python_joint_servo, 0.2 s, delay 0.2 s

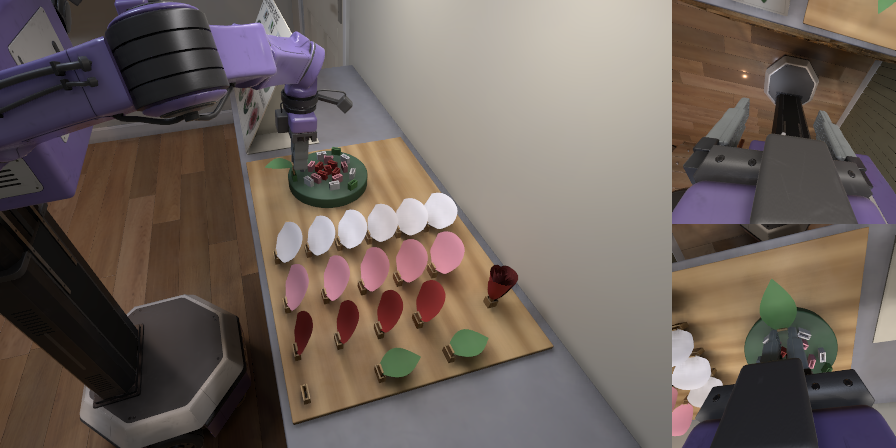R joints 108 18 59 87 -41 -83 -96, 508 -57 83, -9 0 -100, 3 100 0, 14. L joints 160 40 58 139 -16 -84 99, 270 107 257, 0 0 -100, 0 -100 0, 94. Torso joints 761. Base. Camera 387 -716 557, 21 68 -71, 95 -30 -1
right.servo_j([1.885, 0.318, 1.036, 1.511, -0.724, -1.449, -1.679])
right.gripper.move(0.014)
left.servo_j([2.792, 0.703, 1.011, 2.431, -0.281, -1.469, 1.728])
left.gripper.move(0.094)
torso.move(0.761)
base.move(0.000, 0.000, 0.000)

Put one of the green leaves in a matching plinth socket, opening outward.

right.servo_j([1.865, 0.315, 1.013, 1.540, -0.821, -1.366, -1.663])
right.gripper.move(0.010)
left.servo_j([2.791, 0.702, 1.010, 2.430, -0.283, -1.468, 1.727])
